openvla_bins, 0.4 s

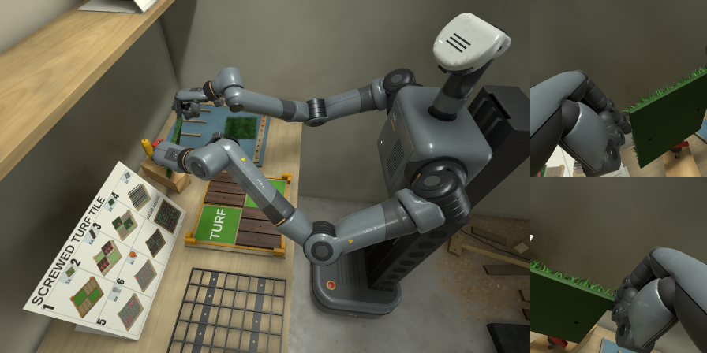R -289 -197 918, -45 69 57, -89 -41 -21, 0, tips 23 44 81, 24 49 124, 6 44 75, -13 40 67. L -285 -55 806, -31 18 93, 89 40 22, 0, tips 23 -44 80, 24 -49 124, 6 -44 75, -13 -40 67. Base. Camera 1726, 0 -63 -77

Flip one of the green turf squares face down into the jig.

128 128 128 128 128 128 0 128 128 128 128 128 128 128 128 128 128 128 128 128 128 128 128 128 128 0 128 128 128 128 127 129 128 128 128 128 128 128 128 128 128
